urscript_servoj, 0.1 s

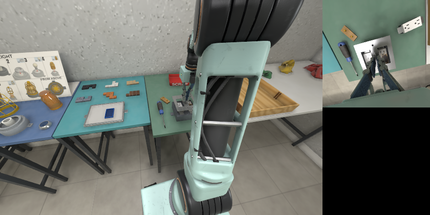R joints 4 15 -19 104 5 62 -20, 449 -154 115, 0 0 -100, -9 -100 0, 7. Torso joints 261. Base. Camera -2 114 549, 68 -18 -71, -26 -97 0
servoj([0.0702, 0.2542, -0.3297, 1.8111, 0.0911, 1.0877, -0.3470])
rq_move(241)
set_torso([0.261])
set_base([0.000, 0.000, 0.0000])

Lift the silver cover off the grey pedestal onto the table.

servoj([0.0963, 0.3810, -0.3180, 1.5982, 0.1254, 1.1793, -0.3559])
rq_move(255)
